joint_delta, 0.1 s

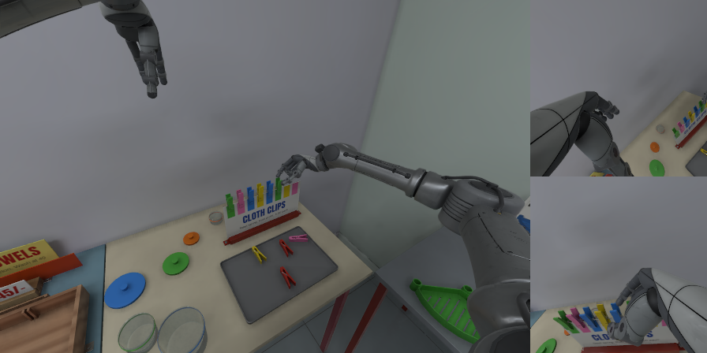R joints 50 64 -47 84 104 -35 33, 766 -312 273, 2 77 -64, 100 -4 -3, 19, tips 15 26 134, 17 76 135, 7 47 80, -11 44 71. L joints 107 40 -58 91 76 -100 71, 675 19 639, 0 0 -100, -100 0 0, 104, tips 9 10 133, 25 -112 135, 7 -113 135, -11 -113 131. Torso joints 839. Base. Camera 141 -32 737, 79 -27 -56, -32 -95 0

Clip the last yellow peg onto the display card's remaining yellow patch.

R495557403640254611820501t500500500i500500500m500500500r500500500 L500499499497499501498500 B500500500
